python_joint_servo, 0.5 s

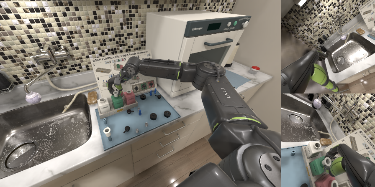R joints 89 43 -91 89 81 -49 13, 589 -142 984, 4 2 -100, 80 60 5, 19, tips 14 30 124, 24 64 125, 6 63 125, -10 43 56, -22 41 51. L joints 11 107 31 102 105 -91 20, 363 422 1268, 0 0 -100, -100 0 0, 96, tips 15 12 123, 21 -106 124, 4 -106 125, -13 -107 122, -28 -104 102. Torso joints 428. Base. Head -28 41. Camera 97 -38 1405, 66 -35 -66, -47 -88 0
right.servo_j([1.561, 0.742, -1.592, 1.547, 1.419, -0.862, 0.220])
right.gripper.move(0.019)
right.move_thumb(0.014, 0.030, 0.124)
right.move_index(0.024, 0.064, 0.125)
right.move_middle(0.006, 0.063, 0.125)
right.move_ring(-0.010, 0.043, 0.056)
right.move_little(-0.022, 0.041, 0.051)
left.servo_j([0.189, 1.861, 0.546, 1.785, 1.840, -1.583, 0.356])
left.gripper.move(0.096)
left.move_thumb(0.015, 0.012, 0.123)
left.move_index(0.021, -0.106, 0.124)
left.move_middle(0.004, -0.106, 0.125)
left.move_ring(-0.013, -0.107, 0.122)
left.move_little(-0.028, -0.104, 0.102)
torso.move(0.428)
base.move(0.000, 0.000, 0.000)
head.move(-0.489, 0.717)

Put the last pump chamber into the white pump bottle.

right.gripper.move(0.041)
right.move_thumb(0.015, 0.019, 0.124)
right.move_index(0.024, 0.074, 0.125)
right.move_middle(0.006, 0.075, 0.125)
right.move_ring(-0.010, 0.039, 0.062)
right.move_little(-0.022, 0.039, 0.056)
